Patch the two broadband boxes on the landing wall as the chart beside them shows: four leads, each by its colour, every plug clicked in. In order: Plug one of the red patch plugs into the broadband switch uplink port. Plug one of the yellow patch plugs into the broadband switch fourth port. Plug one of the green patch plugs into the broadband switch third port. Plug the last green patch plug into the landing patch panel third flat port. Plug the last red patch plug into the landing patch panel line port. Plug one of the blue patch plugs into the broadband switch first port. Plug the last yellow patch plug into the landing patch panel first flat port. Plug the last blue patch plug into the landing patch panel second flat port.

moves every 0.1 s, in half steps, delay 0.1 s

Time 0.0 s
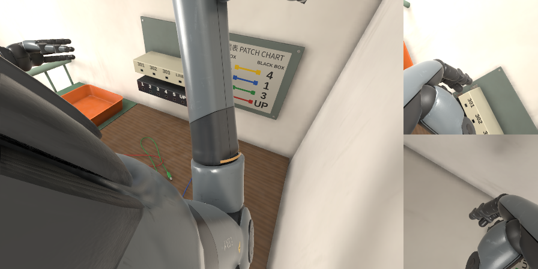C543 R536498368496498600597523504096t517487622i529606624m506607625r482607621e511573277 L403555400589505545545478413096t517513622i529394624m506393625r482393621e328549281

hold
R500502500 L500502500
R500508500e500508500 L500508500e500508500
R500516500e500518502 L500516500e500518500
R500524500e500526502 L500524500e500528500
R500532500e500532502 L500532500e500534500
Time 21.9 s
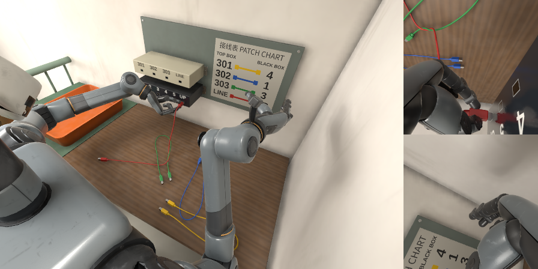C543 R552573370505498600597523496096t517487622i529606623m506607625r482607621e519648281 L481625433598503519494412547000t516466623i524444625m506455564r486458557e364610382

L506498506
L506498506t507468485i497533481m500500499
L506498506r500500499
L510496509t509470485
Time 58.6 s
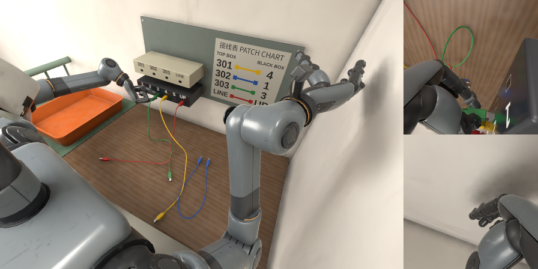C543 R569537350522474594597511480096t517487622i529606623m506607625r482607621e533635291 L451624449598513515503417555000t516465622i524444625m506455563r486457557e357590382

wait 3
L510504511
L513504513
L514504516
L516504518
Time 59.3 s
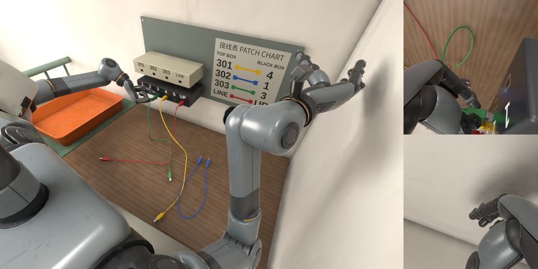C543 R568536349522474594597511480096t517487622i529606623m506607625r482607621e533635291 L451624449598513515503417555000t516464622i524444625m506455563r486457557e358591382

L517504520
L518504521
hold
L517504513
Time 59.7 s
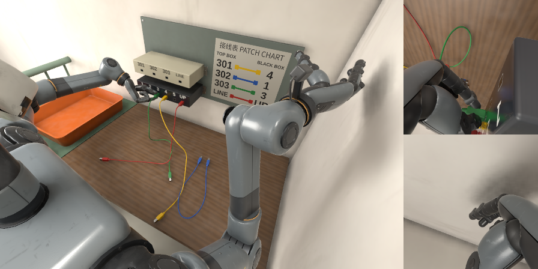C543 R568536349522474594597511480096t517487622i529606623m506607625r482607621e533635291 L451624450598513515503417555000t516464622i524444625m506455563r486457557e359591383

hold
hold
L516504511t505484494i498519491
L515504508t501500500i500501500
L513504502t500501500i500499500
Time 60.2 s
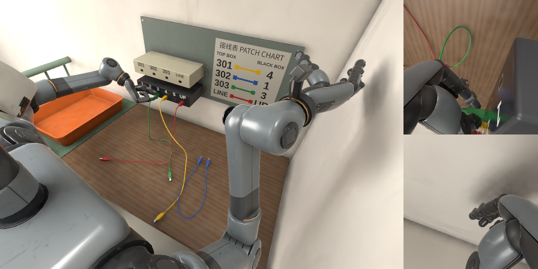C543 R568537350522474594597511480096t517487622i529606623m506607625r482607621e533635291 L451625451598513515502417555000t514465622i524443625m506455563r486457557e358591383

L509504495t502502500i500499500
L501502491t502501500i500498500
L496502489t502502500i500497500
R498500501 L493502492t502507500i501491499m500501504r500501504
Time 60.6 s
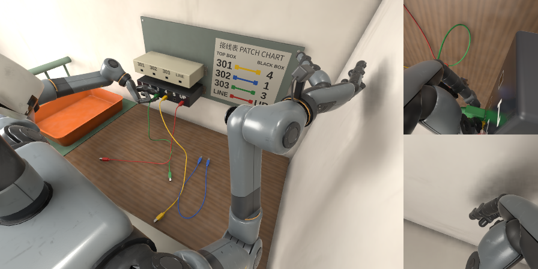C543 R569537350522474594597511480096t517487622i529606623m506607625r482607621e533635291 L452625449598513515502417555006t515470623i525440625m506455563r486458557e357591382

R499500503 L490500495t502509501i501491500m500502507r500501505
R499500503 L483500493t502508501m500501508r500501505
L475500487t500502501m500500506r500501505
L461498477t499498500m500499504r500501505
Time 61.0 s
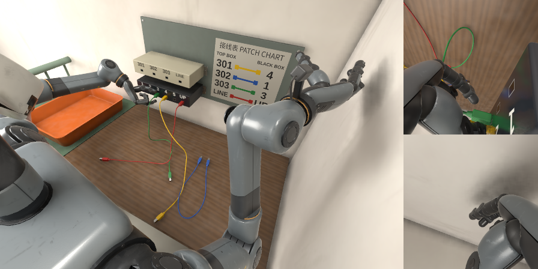C543 R569537351522474594597511480096t517487622i529606623m506607625r482607621e533635291 L447625447598513515502417555017t517477624i525432625m506456572r487459564e354589380

L452498465m500500503
L451496453504504501500t500498500m500500502
R501500497 L456490443508508499500
R503500497 L467478439516516497500
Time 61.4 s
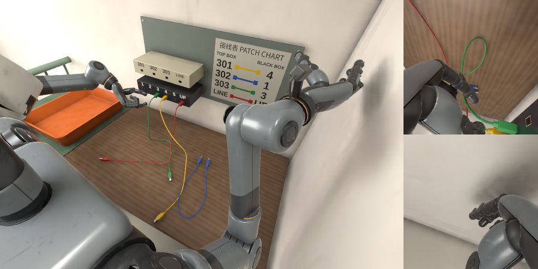C543 R569537351522474594597511480096t517487622i529606623m506607625r482607621e533635291 L437623437599512513503414551014t517475624i525432625m506456575r487460567e346576371

L483470438522524497500
L502462442530532496500
L512456447538538494500
L514456455542540492500
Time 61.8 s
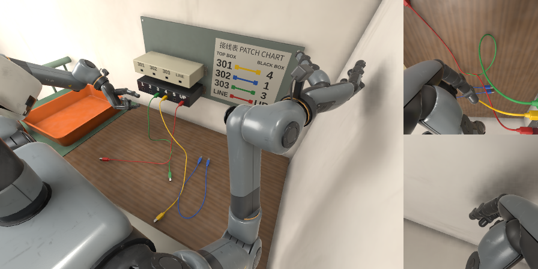C543 R570537350522474594597511480096t517487622i529606623m506607625r482607621e533635291 L437616425600507494509405531014t517475624i525432625m506456575r487460567e351551364

L515462457542542492500
L518472458542542492500
L520480459542542492500
L523490463542540492500
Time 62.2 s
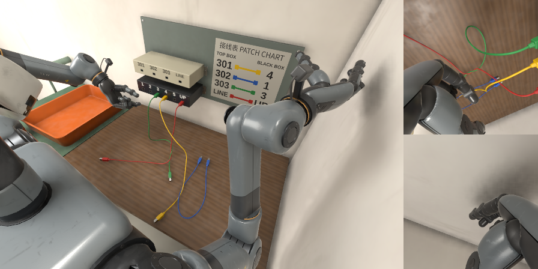C543 R569537350522474594597511480096t517487622i529606623m506607625r482607621e533635291 L440609415594508466507400498014t517475624i525432625m506456575r487460567e351547360

L526498464542540492500
L527506468542540492500
L528514470542540492500
L528524471542540492500
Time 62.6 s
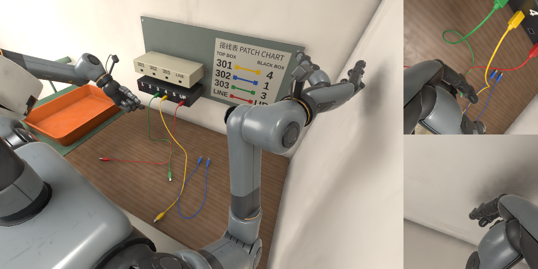C543 R569537350522474594597511480096t517487622i529606623m506607625r482607621e533635291 L446611407580517443495406466014t517475624i525432625m506456575r487460567e350550361

L529532473542540492500
L532540477542540492500
L533550478542540492500
L533558480542540492500
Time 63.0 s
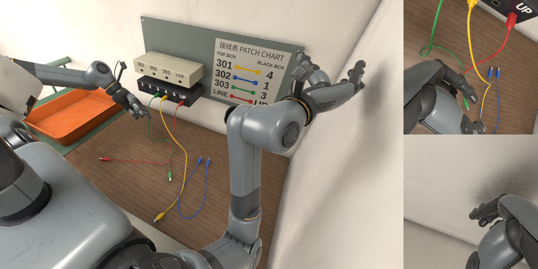C543 R569537350522474594597511480096t517487622i529606623m506607625r482607621e533635291 L453622400559535427472424441014t517475624i525432625m506456575r487460567e347563367

L536566482542538492500
L539576485542538492500
L539584485542538494500
L538594487542538494500
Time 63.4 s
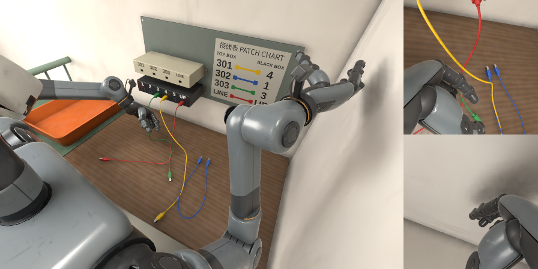C543 R569537351522474594597511480096t517487622i529606623m506607625r482607621e533635291 L460640397539556427449447432014t517475624i525432625m506456575r487460567e349584375

L540598487542538492500
L539598483538536494500
L537592479536532494500
L532576476530526494500
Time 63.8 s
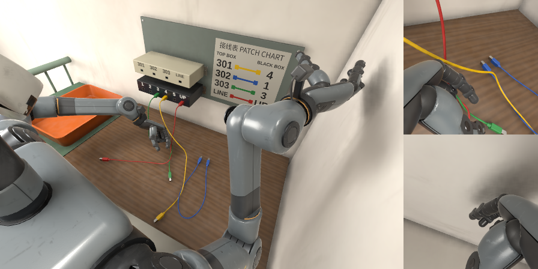C543 R569537351522474594597511480096t517487622i529606623m506607625r482607621e533635291 L468661393524573436428469438014t517475624i525432625m506456575r487460567e356601379

L525558475522520497500
L516538480515512499500
L511522488508506499500
L504510494
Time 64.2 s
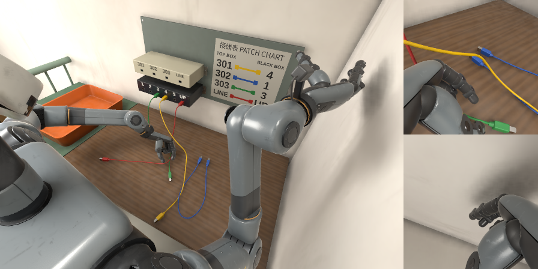C543 R569537350522474594597511480096t517487622i529606623m506607625r482607621e533635291 L471669389520578441423475441014t517475624i525432625m506456575r487460567e359607380

L499502498502500499500
hold
hold
L502506489500502500500
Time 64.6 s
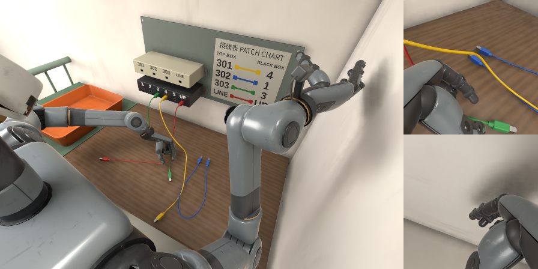C543 R569537350522474594597511480096t517487622i529606623m506607625r482607621e533635291 L471669389520579441423476441014t517475624i525432625m506456575r487460567e359606380

L507514477500504500500
L511522463500506500500
L511528456500508500500
L509528463500506500500
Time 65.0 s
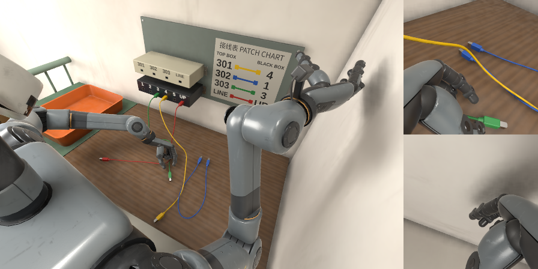C543 R569537351522474594597511480096t517487622i529606623m506607625r482607621e533635291 L473674382518579441420476445014t517475624i525432625m506456575r487460567e360609380

L505524477
L502520489500502500500
L501520497
L500516500
